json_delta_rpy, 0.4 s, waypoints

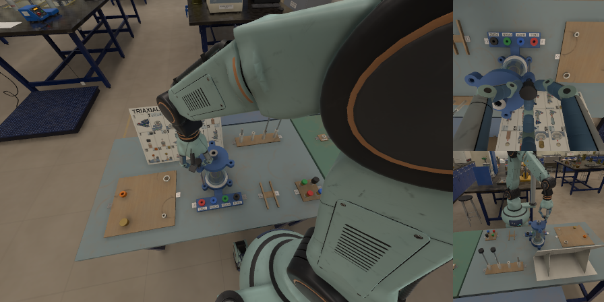R 332 256 248, 0 0 -100, 49 87 0, 23, tips 0 -20 146, 17 10 146, -17 10 146. Base. Camera 41 199 718, 56 -9 -82, -16 -99 0

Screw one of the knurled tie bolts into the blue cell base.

{"arm": {"position": {"x": 0.0, "y": 0.1, "z": -6.3}, "rotation": {"roll": 0.0, "pitch": 0.0, "yaw": -0.2}, "grip": 0.06, "thumb": {"thumb_x": 0.0, "thumb_y": 11.9, "thumb_z": -5.3}, "index": {"index_x": -14.2, "index_y": -8.8, "index_z": -7.1}, "middle": {"middle_x": 14.9, "middle_y": -8.6, "middle_z": -8.1}}, "base": {"forward": 0.0, "left": 0.1, "turn_left": 0.0}}
